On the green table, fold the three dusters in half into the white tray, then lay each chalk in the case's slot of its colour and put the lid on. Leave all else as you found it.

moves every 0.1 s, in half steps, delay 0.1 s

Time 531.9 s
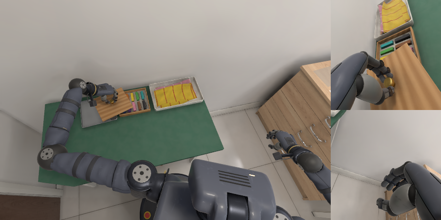C561 R637702317501598517505483598025t515527625i521567625m504567625r488567621l472569609e670663212 L432708376500600500416500446014t515469624i525439626m506441624r490457556l478458551e403660287

L555500517500528500500
L553500520500524500500
L551502520500518500500
L551504520500514500500
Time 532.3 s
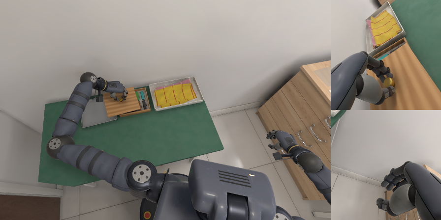C561 R637702317501598517505483598025t515527625i521567625m504567625r488567621l472569609e670663212 L444708380500600500407500464014t515469624i525439626m506441624r490457556l478458551e406663297

L547506520500510500500
L540504518500508500500
L532504512502506499500
L524506509502506499500
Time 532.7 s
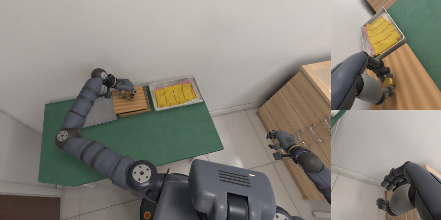C561 R637702317501598517505483598025t515527625i521567625m504567625r488567621l472569609e670663212 L454709384500600500404500473014t515469624i525439626m506441624r490457556l478458551e410665306

L515508506
L505508502
L500504500
hold
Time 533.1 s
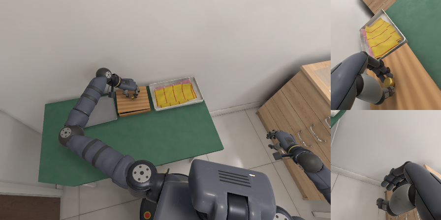C561 R637702317501598517505483598025t515527625i521567625m504567625r488567621l472569609e670663212 L457711386500600500403500475014t515469624i525439626m506441624r490457556l478458551e411666308

hold
hold
L499502498499498498500
L499504498
L497506499501496496500
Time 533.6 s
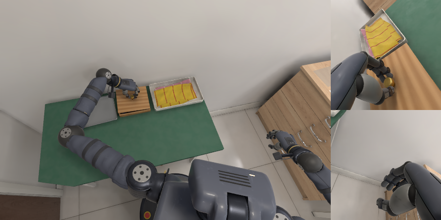C561 R637702317501598517505483598025t515527625i521567625m504567625r488567621l472569609e670663212 L457712386501600500403501475014t515469624i525439626m506441624r490457556l478458551e411666308

L497506499502496495500
L497506499
L500504500
hold
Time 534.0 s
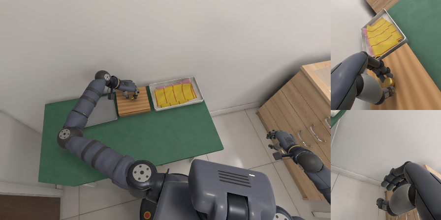C561 R637702317501598517505483598025t515527625i521567625m504567625r488567621l472569609e670663212 L457713386503600501404503473014t515469624i525439626m506441624r490457556l478458551e410666306

L502500499499500498500
hold
hold
L500500500t505474490i496518493m500508497
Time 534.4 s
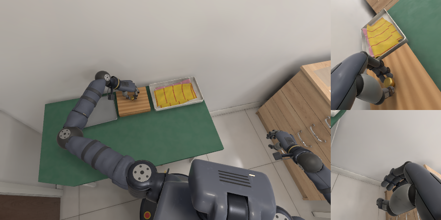C561 R637702317501598517505483598025t515527625i521567625m504567625r488567621l472569609e670663212 L457714386504600501404504473014t515469624i525439626m506441624r490457556l478458551e410666306

L500502500
L500504500
L500504500
L502504499
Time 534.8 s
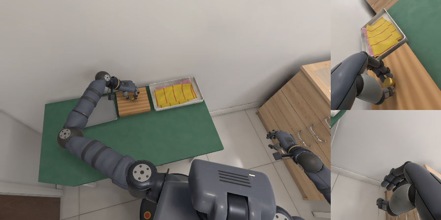C561 R637702317501598517505483598025t515527625i521567625m504567625r488567621l472569609e670663212 L457715386504600501404504473014t516469624i524439626m506440625r490457556l478458551e410666306

L502504499
L500506500
L500508500
L500510500
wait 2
L500506500
L500504500
L500502500
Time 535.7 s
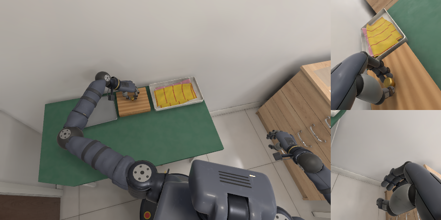C561 R637703317501598517505483598025t515527625i521567625m504567625r488567621l472569609e670663212 L457715386504600501404504473014t516469624i524439626m506441625r490457556l478458551e410666306

L500500500
L501500502501502502500
hold
L501500502500500500500
hold
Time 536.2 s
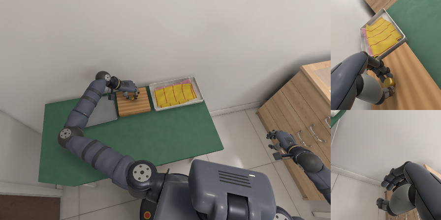C561 R637702317501598517505483598025t515527625i521567625m504567625r488567621l472569609e670663212 L457715386503600501404503473014t516469624i524439626m506441625r490457556l478458551e410667307

L500500500t503474490
hold
hold
hold
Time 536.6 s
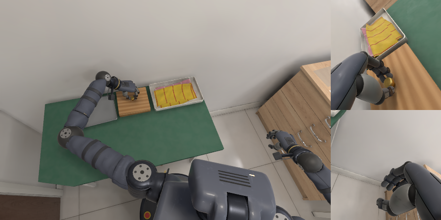C561 R637702317501598517505483598025t515527625i521567625m504567625r488567621l472569609e670663212 L457715386504600501404504473014t515469624i524439626m506441625r490457556l478458551e410667307

hold
L499496498
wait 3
L500502500
hold
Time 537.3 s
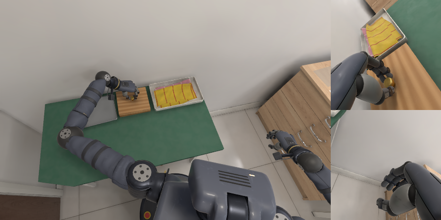C561 R637702317501598517505483598025t515527625i521567625m504567625r488567621l472569609e670663212 L457715386504600501404504473014t515469624i524439626m506441625r490457556l478458551e410667307

L500504500
L500504500
L502504499
L502506499
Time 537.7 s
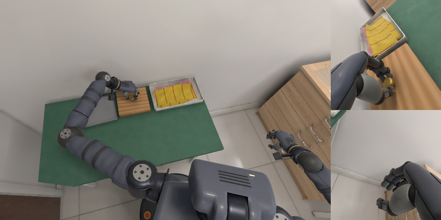C561 R637702317501598517505483598025t515527625i521567625m504567625r488567621l472569609e670663212 L457716386504600501404504473014t515469624i524439626m506441625r490457556l478458551e410667307

hold
hold
L500508500
hold
L500510500
L500512500
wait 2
L500508500
L500504500
L500502500
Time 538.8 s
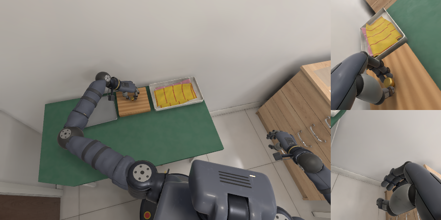C561 R637702317501598517505483598025t515527625i521567625m504567625r488567621l472569609e670663212 L457716386504600501404504473014t515469624i524439626m506441625r490457556l478458551e410667307

Lt502480494i497514495m500505498
Lt501493498i499505498m500502499
Lt500501500i500499500m500499500
L500502500t500502500i500498500m500498500
Lt500503500i500497500m500497500
Lt500504500i500496500m500496500
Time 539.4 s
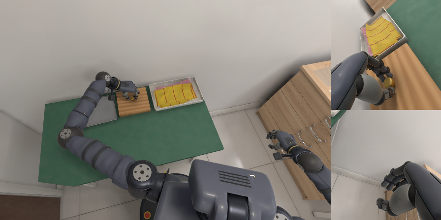C561 R637702317501598517505483598025t515527625i521567625m504567625r488567621l472569609e670663212 L457716386504600501404504473018t515472625i524437626m506439625r490457556l478458551e410667307

Lt500509499i499489499m500488500r500500503l500500503
Lt500506499i499491499m500491500r500501504l500501503
Lt500503500i500495499r500502507l501502506
Li500499500m501499501r500501504
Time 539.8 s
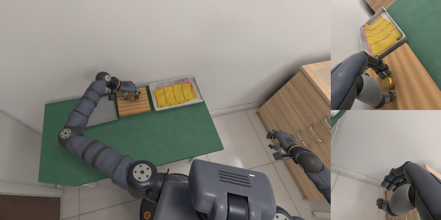C561 R637702317501598517505483598025t515527625i521567625m504567625r488567621l472569609e670663212 L457716386503600501404504473035t515479624i524428625m506429625r490458558l478459553e410667307

L500498500t500501500m501499500r500499503l500500503
L500494500t500501500r500500502l500500502
Rt500496500i500504500m500504500r500504500l500504500 L500490500i500499500m500499500
Rt500488500i500512500m500512500r500511500l500511500 L500486500r500500502
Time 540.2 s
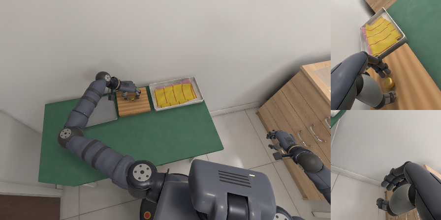C561 R637702317501598517505483598025t515527625i521567625m504567625r488567621l472569609e670663212 L457716386504600501404504473037t515480624i524427625m507427625r490458563l478460558e410667307

Rt500480500i500520500m500518500r500516501l500520500 L500482500t500501500i500498500m500498500r500500502l500501501
Rt500477500i500523500m500523500r500521501l500519498 L499476498i500499500r500501501
Rr500516500l501511498 L501470496t500503500i500497500m500497500r500501501
Rr500510499l500506498 L502466487500496500500
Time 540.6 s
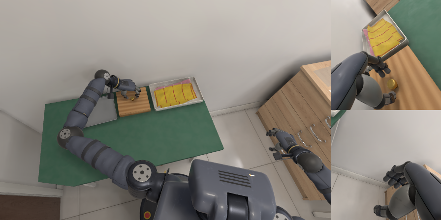C561 R637702317501598517505483598063t515508625i521587625m504585626r488584623l472590609e670663212 L457712386504600501404504473040t514481624i524425625m506426625r490459566l478461559e410666307

Rr500504499 L502464476500488500500t501504500i500496500m500496500
L500466458498480501500t501505500i500496500m500495500
Rl500502499 L499468443498476501500
L499472437499474503500t500506500i500494500m500494500
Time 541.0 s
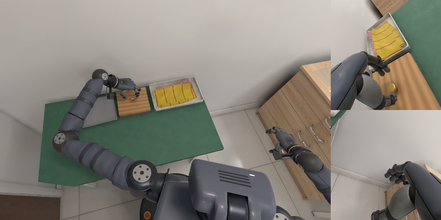C561 R637703317501599517505483598080t515500625i521594625m504594625r488594622l472594607e670663212 L457704380503600501406503465048t515485624i524421625m507421625r490460566l478461560e407664300

L500474432499472503500t500503500i500497500m500497500e478486423
L499480430498470501500t500507500i500493500m500494500e481490420
L497484429498470501500t500503500i500497500m500497500e484492417
L495488432498472501500t500507500i500494500m500494500e491484419
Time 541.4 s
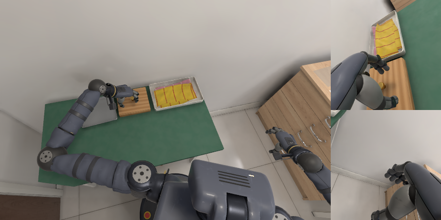C561 R637703317501599517505483598080t515500625i521594625m504594625r488595622l473593608e670664212 L457698366501600501416501446059t515490624i524416626m507416625r490460566l478461560e402660283

L496492434498474501500t500503500i500497500m500497500e496484421
L497494442498478501500t500505500i500495500m500495500e499490430
L496492453500480500500e503492442
L497494461498484501500t500504500i500496500m500496500e503492453
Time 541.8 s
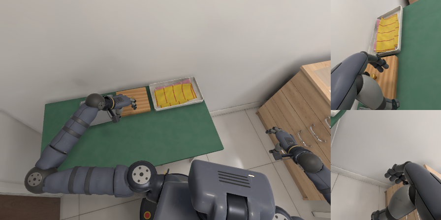C561 R637702317501598517505483598080t515500625i521594625m504594625r488595622l473593608e670663212 L456696351500600501429501430071t515496624i524410626m507410625r490460566l478461560e401657266

L497496467498488501500t500503500m500497500e504494463
L498496475500490500500e505498471
L499498484500492500500
L499500492
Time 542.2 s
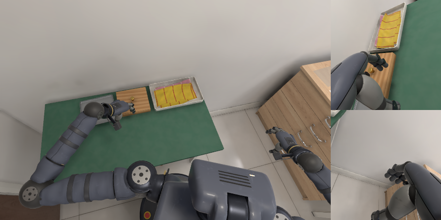C561 R637703317501598517505483598080t515500625i521594625m504594625r488595621l473593608e670663212 L455695344500600500437500423079t515500624i524406626m507406625r490460566l478461560e402656257

L499500498
hold
hold
hold
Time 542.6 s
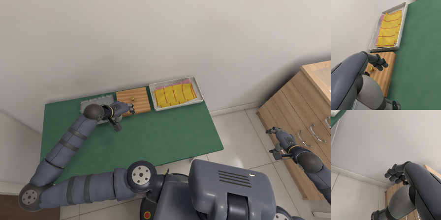C561 R637702317501598517505483598080t515500625i521594625m504594625r488595622l473593608e670663212 L455695343500600500438500422079t515500624i524406626m507406625r490460566l478461560e402656255

hold
hold
hold
hold
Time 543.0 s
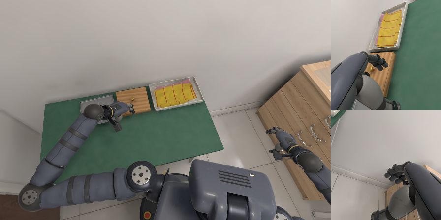C561 R637702317501598517505483598080t515500625i521594625m504594625r488595621l473593608e670663212 L455695343500600500438500422079t515500624i524406626m507406625r490460566l478461560e402656255

hold
hold
hold
hold
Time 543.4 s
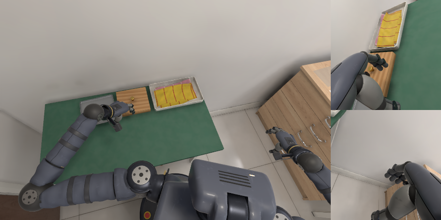C561 R637702317501598517505483598080t515500625i521594625m504594625r488595622l473593608e670663212 L455695343500600500438500422079t515500624i524406626m507406625r490460566l478461560e402656255

done
